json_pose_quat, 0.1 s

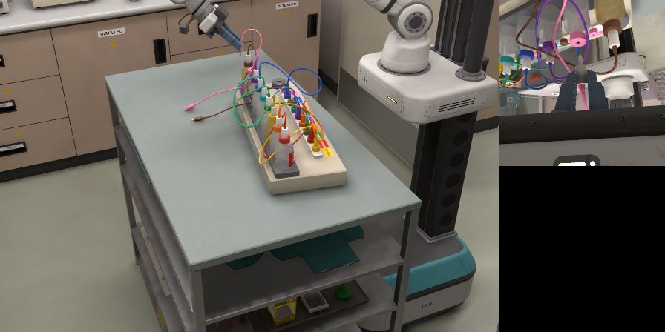R 568 -117 228, -62 38 -69, -52 -85 0, 14. Base. Camera 1173 1487 924, -30 -78 -55, -92 38 -3
{"arm": {"position": [0.568, -0.117, 0.228], "rotation": [0.107, -0.884, 0.248, 0.382], "gripper": 0.014}, "base": [0.000, 0.000, 0.000]}

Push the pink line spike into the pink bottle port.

{"arm": {"position": [0.556, -0.110, 0.198], "rotation": [0.112, -0.873, 0.246, 0.405], "gripper": 0.000}}
